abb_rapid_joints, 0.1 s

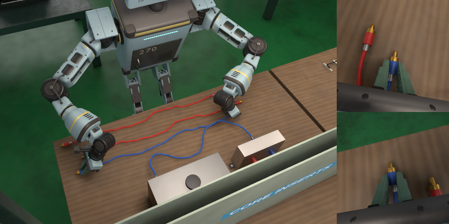R joints 83 58 -80 88 -136 95 123, 498 -520 836, 0 -60 -80, -100 -1 1, 16. L joints 98 37 -101 97 -119 104 155, 481 298 836, -1 57 -82, 100 2 0, 16. Torso joints 444. Base. Camera 1114 -410 2015, -53 26 -81, 40 92 3
T_ROB_R: MoveAbsJ [83.4,58.4,-80.0,88.3,-135.9,94.9,122.7], vmax, fine, tool0;
T_ROB_R: g_MoveTo 15.7;
T_ROB_L: MoveAbsJ [98.3,36.6,-101.0,96.6,-118.6,103.9,154.9], vmax, fine, tool0;
T_ROB_L: g_MoveTo 16.3;
Set_torso [444.4];
Set_base [0.0,0.0,0.0];

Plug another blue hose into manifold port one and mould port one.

T_ROB_R: MoveAbsJ [83.8,58.5,-80.0,89.2,-135.9,95.3,122.3], vmax, fine, tool0;
T_ROB_R: g_MoveTo 0.3;
T_ROB_L: MoveAbsJ [98.9,36.9,-100.9,97.1,-118.7,103.9,153.9], vmax, fine, tool0;
T_ROB_L: g_MoveTo 0.3;
Set_base [-0.1,0.0,0.0];
